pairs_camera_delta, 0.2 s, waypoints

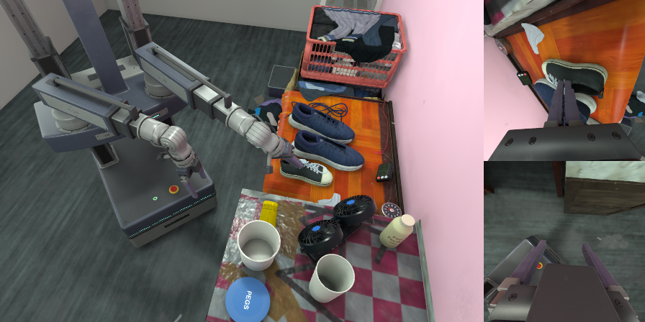R -153 87 1041, 21 64 74, -27 76 -58, 74. L 201 13 1033, 63 39 67, -74 6 67, 2. Camera 912, -1 -61 -80

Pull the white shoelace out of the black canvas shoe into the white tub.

R: position x=+0 y=+0 z=+0 rotation rx=+0.5 ry=+0.2 rz=+0.1 | L: position x=+0 y=-2 z=+1 rotation rx=-16.1 ry=+3.9 rz=+7.0 grip=+2
